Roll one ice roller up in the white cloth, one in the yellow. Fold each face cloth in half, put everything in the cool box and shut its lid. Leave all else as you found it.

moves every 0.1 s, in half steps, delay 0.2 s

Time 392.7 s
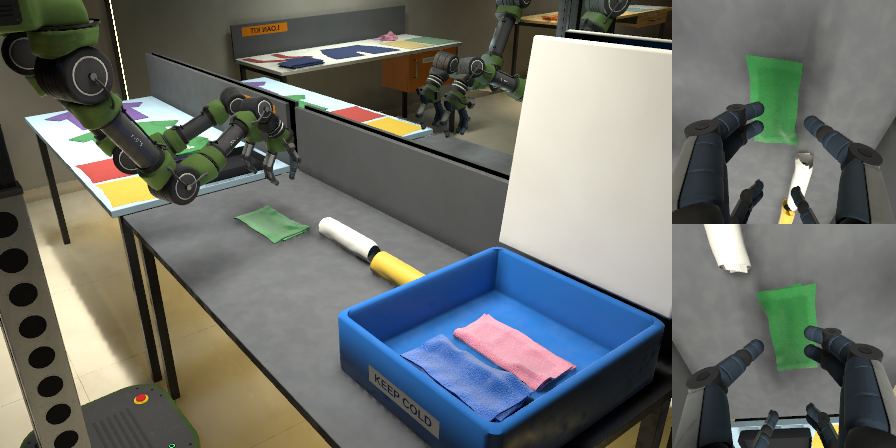C525 R459664691500600500419500441044t500469645i512530647m488530647e396637614 L439664718500600500581500559044t500531645i512470646m488470646e348637679

R497500501t500501500i500499500m500499500 L497500501
R501508503499500502500t500502500i500498500m500498500 L501508503499500502500t500498500i500501500m500501500
R504518505498500503500t500506499i500495499m500495499 L504518505498500503500t500494499i500505499m500505499
R509530508497500505500t500502500i500498500m500498500 L506530509497500505500t500498500i500501500m500501500
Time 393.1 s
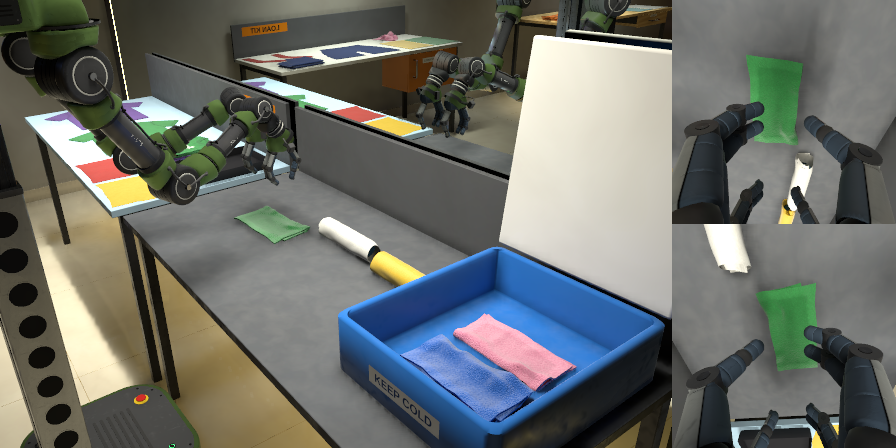C525 R458664691500600500419500441044t500469645i512530647m488530647e396637614 L438664718500600500581500559044t500531645i512470646m488470646e348637679

R511538512496500507500 L508538510494500506500t500494499i500505499m500505499
R510544514494500506500 L507544511494500506500t500501501i500499501m500500501
R510548514494500506500t500499500m500501500 L507548511493500507500
R510552514494498506500 L507552511496500507500
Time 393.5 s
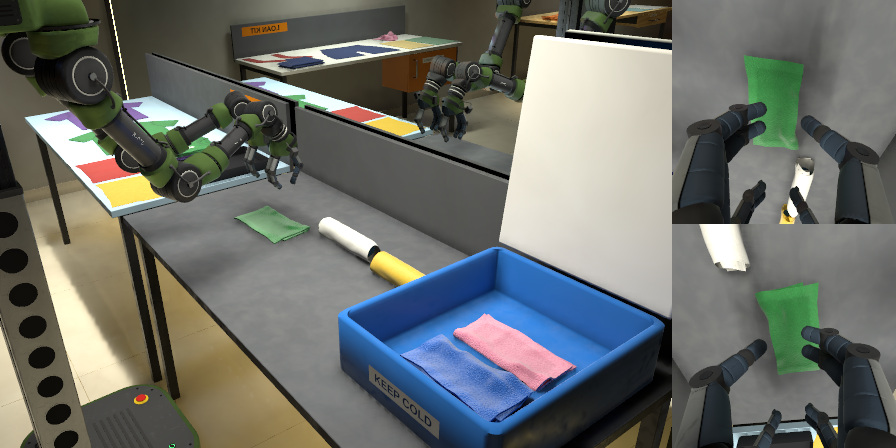C525 R460669693497600498419496441038t500472645i512527647m488527646e398636616 L440669719497600498581504559036t500527645i512474646m488473646e349636680

R510556514496498507500 L507556511495498508500m500499500
R509558513496500507500 L507558511496498507500
R509560513496500507500 L507560511496498507500
R508562510497500505500 L505562510497500505500
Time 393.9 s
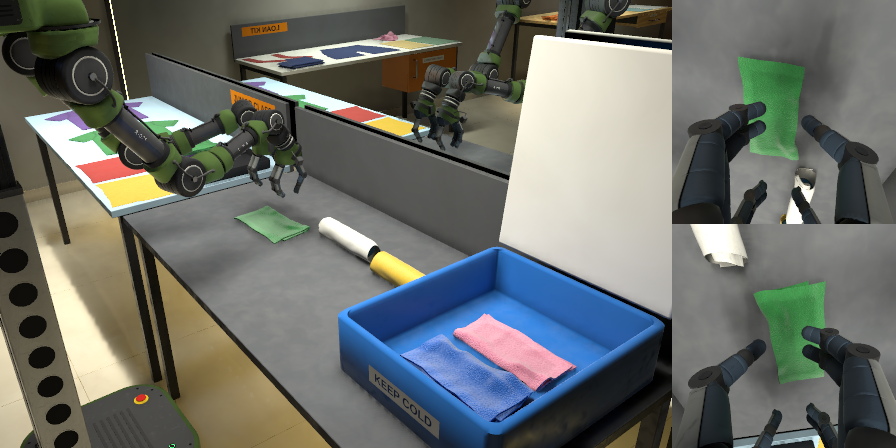C525 R462678695493600494420491441039t500471645i512528647m488528646e400633618 L441678721493600495580509559039t500528646i512472647m488472647e351635681

R507562507497500505500 L505562508496500502500
R504560505 L504560505
R502560504499500502500 L501560503499500502500
R501556503 L500558500
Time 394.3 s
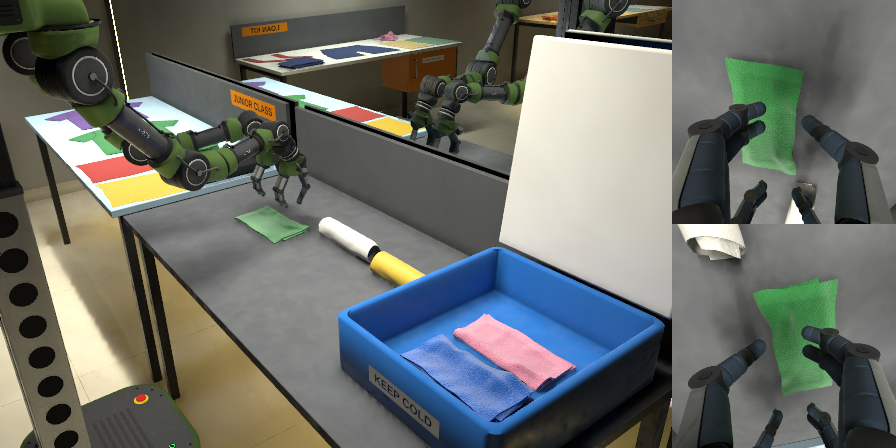C525 R463688697489599492420487441039t500471645i512528647m488528646e402630621 L442688723490599492580513559039t500528646i512472647m488472647e354632683

R500554500 L498556499
R498552499 L498552499
R498548499 L498546499
R498542499 L498540499
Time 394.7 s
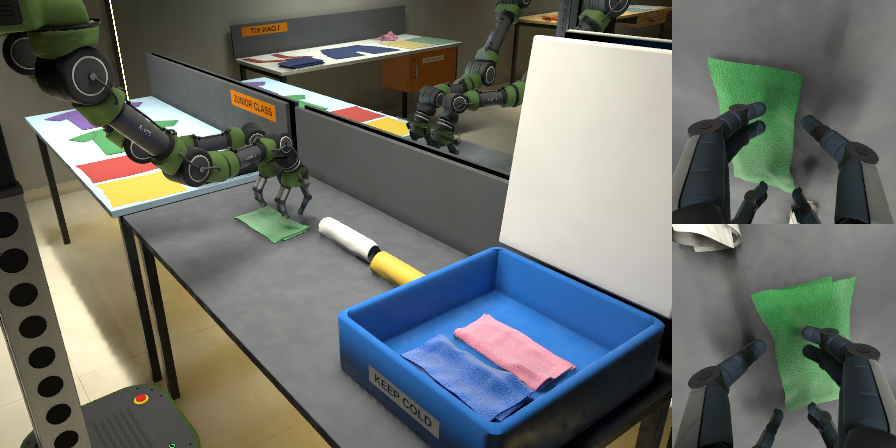C525 R464697698489599492420486441039t500471645i512528647m488528646e404628623 L442697724489599492580514559039t500528646i512472647m488472647e355631684

R498534499 L498534499
R498522496 L497524498
hold
hold
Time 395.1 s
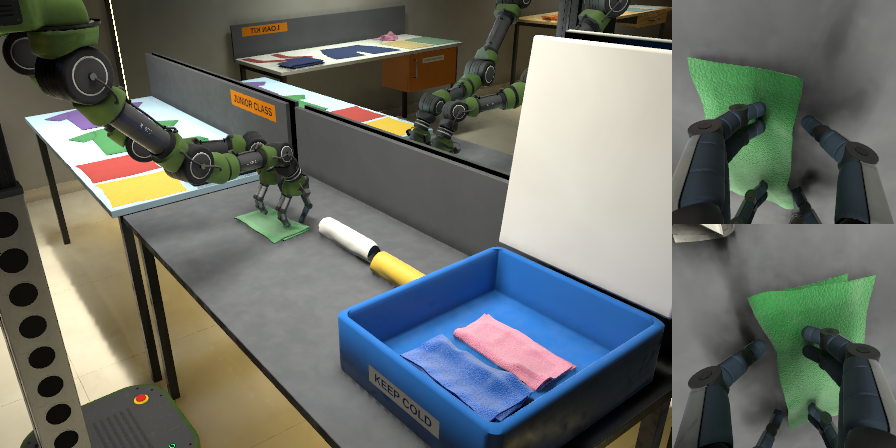C525 R464704698489599492420486441039t500471645i512528647m488528646e405627624 L443704724489599492580514559039t500528646i512472647m488472647e356630684

hold
R498498499
hold
hold
hold
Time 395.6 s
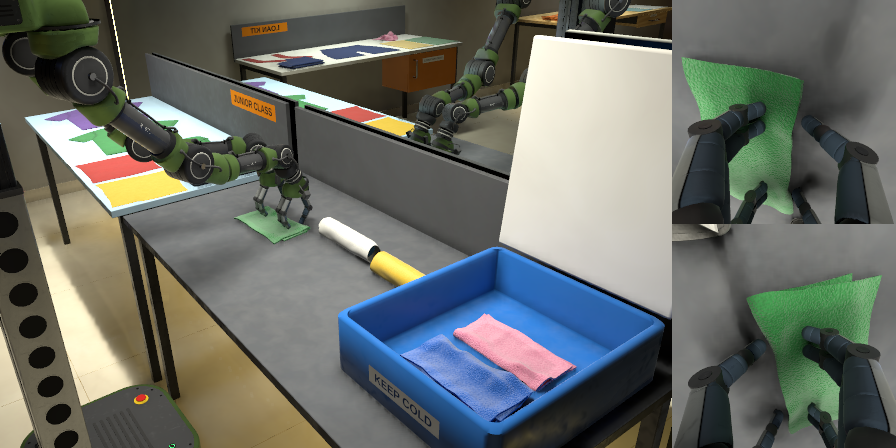C525 R464705698489599492420486441039t500471645i512528647m488528646e405627624 L442705724489599492580514559039t500528646i512472647m488472647e356630684

hold
R497502498 L498500499
R497504498 L498504499
R497506498 L498506499
R498506496
R498506496 L497504498t500501500
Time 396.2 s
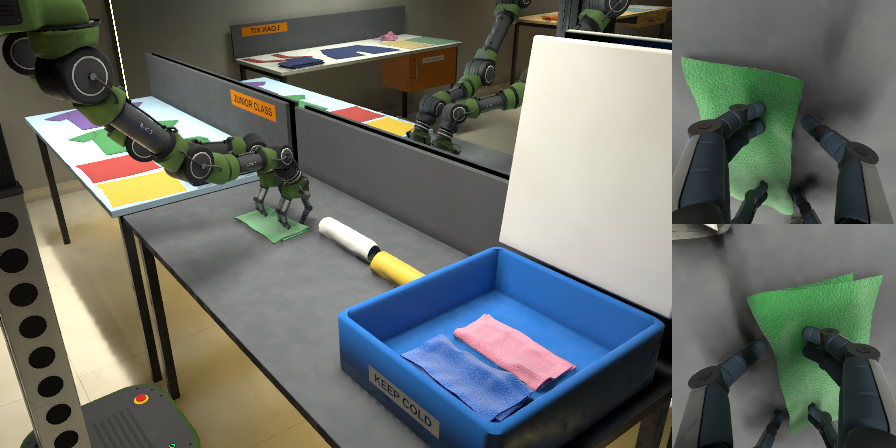C525 R464706698489599492420486441039t500471645i512528647m488528646e405626624 L442705724489599492580514559039t500528646i512472647m488472647e356630684

hold
hold
Rt500499501 Lt500502500i500500499
hold
hold
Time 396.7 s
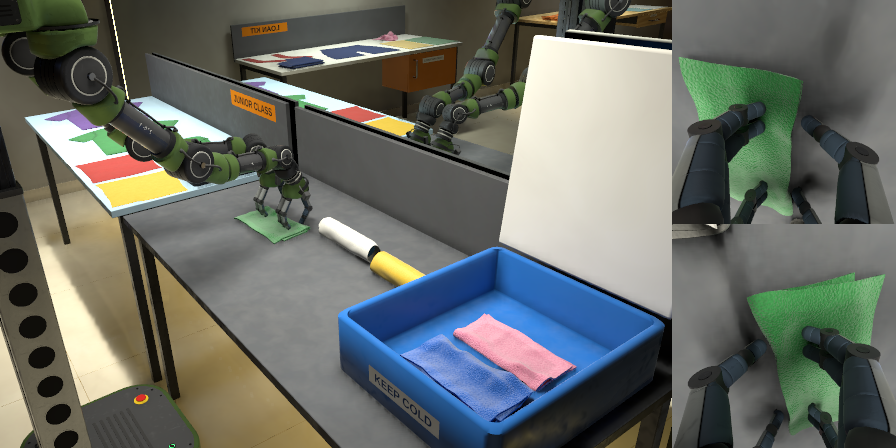C525 R464706698489599492420487441039t500472645i512528647m488528646e405626625 L442706724489599492580513559039t500528645i512472646m488472647e356630685

Rt500498501i500501500
Rt500503501i500496500m500496501 Lt500497500i500503500m500504500
R496506495498500503500t500505500i500495500m500495500 L497504498499500502500t500496501i500504501m500505500
L497504498498500503500
R496504495495500504500t500506500i500495500m500494500 Lt500496500i500504500m500505500
Rt500505500i500495500m500495500 L497504498495500504500t500495500i500505500m500505500
R497504498495500504500i500495500m500495500 Lt500495500i500505500m500505500
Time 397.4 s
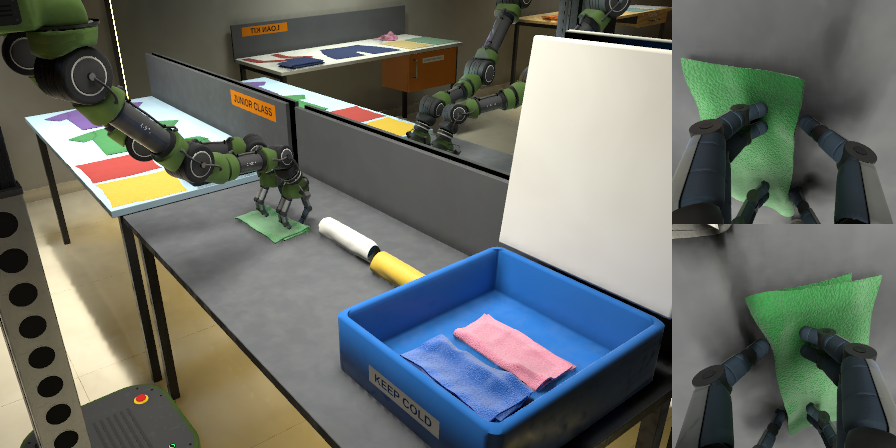C525 R464706698489599492420486441032t500475645i512524647m488525647e405626625 L443706724489599492580513559033t500525645i512474647m488475647e357629685

R497504498497500505500t500505500i500494500m500494500 L497502498495500504500t500496500i500505500m500505500
Rt500505500i500494500 L497502498497500505500t500496500i500505500m500505500
R498504496498500503500i500494500m500494500 L497504498t500496500i500505500m500505500
R498502496498500503500t500504501i500494500m500494500 L497504498498500503500t500496500i500505500m500505500
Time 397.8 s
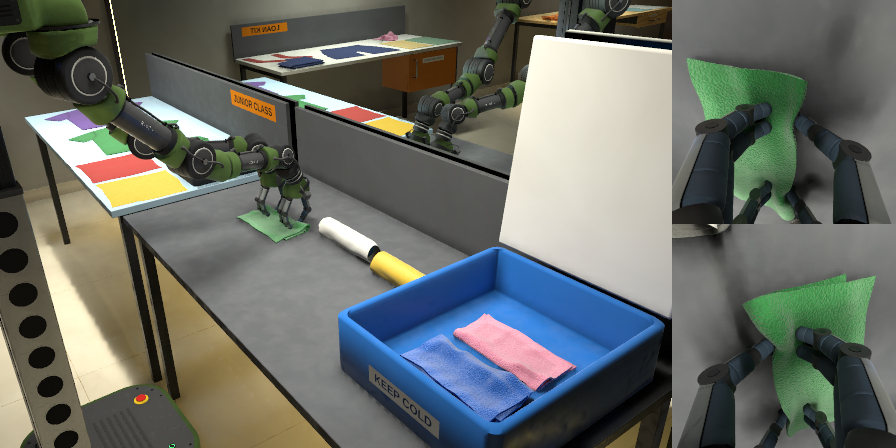C525 R464706698487599490421484441022t500481645i512520647m488520647e407624626 L443706724488599490579516559024t500520645i512479647m488480647e358628685

R498502496498500503500t500504500i500494499m500494499 L497502498498500503500t500496501i500506500m500506500
R498504496497500505500t500505500i500493499m500494499 L497502498498500503500t500496501i500506500m500506500
Rt500506499i500493499m500493499 L498504499497500505500t500495500i500506499m500507499
R498504496496500502500t500506500 L497504498t500494499i500507499m500507499
